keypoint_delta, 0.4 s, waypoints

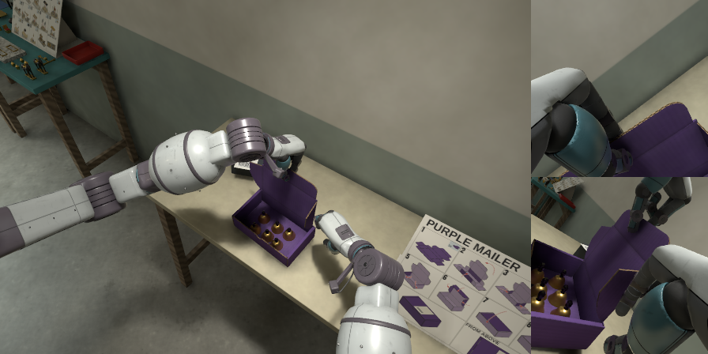R 192 871 559, -6 88 46, -38 -45 81, 16, tips 21 33 153, 23 83 155, 9 54 93. L 92 762 692, 10 99 10, -70 15 -70, 0, tips 22 -43 153, 26 -64 155, 9 -56 79. Base. Camera 1809, 2 75 66, 100 -3 0

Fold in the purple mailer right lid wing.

R489439515506506473521517473t501500500i500500500m500500499 L477466526501501492529494502t500509500i498482499m500501507 B500500500
